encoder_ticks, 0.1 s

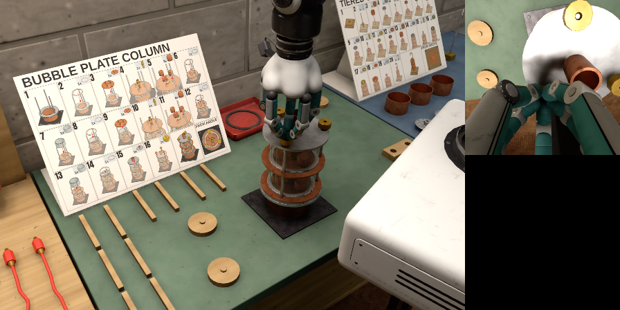R joints 7 10 139 -1 32 163, 397 -44 227, 0 -1 -100, -99 -17 0, 9, tips 0 -13 147, 12 -4 146, 9 8 146, -5 10 146, -10 -4 146. Torso joints 814. Base. Camera 38 544 679, 51 -62 -60, -77 -64 0
2131,2156,3629,2041,2409,3906,9,0,-13,147,12,-4,146,9,8,146,-5,10,146,-10,-4,146,814,0,0,2048

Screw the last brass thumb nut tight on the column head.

2129,2171,3636,2041,2388,3966,15,0,-13,147,16,0,148,4,16,149,-15,8,149,-13,-11,148,813,0,0,2048
